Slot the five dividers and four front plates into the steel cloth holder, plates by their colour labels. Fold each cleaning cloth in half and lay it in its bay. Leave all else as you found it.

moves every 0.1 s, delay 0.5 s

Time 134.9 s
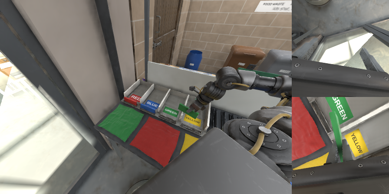C543 R562625356479596519566500575011e631550318 L364577240500600500414500448110e368491179 E468543

R491534501
R501530499
R503521499
R502511499
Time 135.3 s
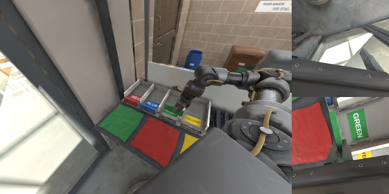C543 R542630360475596514551500586011e617555336 L364578240500600500414500448110e368492179 E468543

hold
R500500500
hold
hold
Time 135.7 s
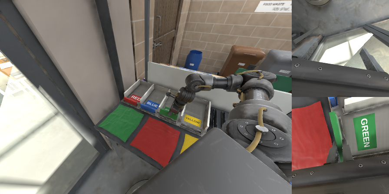C543 R539642360475596513548500587011e614560339 L364577240500600500414500448110e368492179 E468543

R501502500
R501505500
R500506500
R500506500501500501500
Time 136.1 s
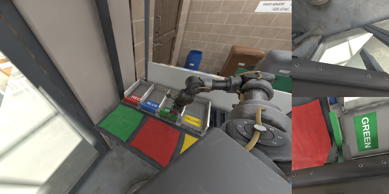C543 R539643360475596514549500587011e614560339 L364578240500600500414500448110e368492179 E468543

R500506501
R501506500
R501506500
R500506500
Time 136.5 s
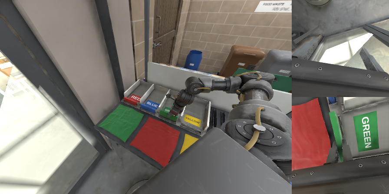C543 R539645360475596513549500587011e614561339 L364577240500600500414500448110e368492179 E468543

R500506500
R500506500
R500506499
R500505499
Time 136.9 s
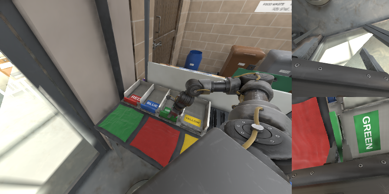C543 R540648360474596514549500587011e614562338 L364577240500600500414500448110e368492179 E468543

R500503500
hold
hold
hold
